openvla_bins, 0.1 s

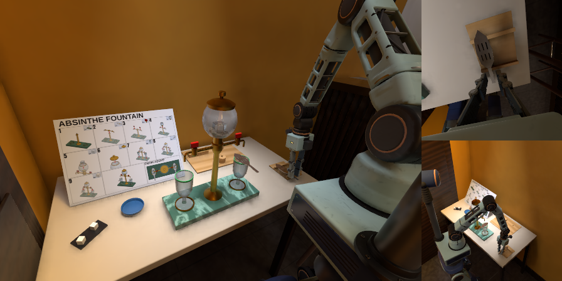R 373 143 853, 0 94 35, 89 -16 44, 26. Base. Camera 535, 6 -89 -46

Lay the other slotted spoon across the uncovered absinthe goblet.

128 129 129 128 128 128 49 128 128 128
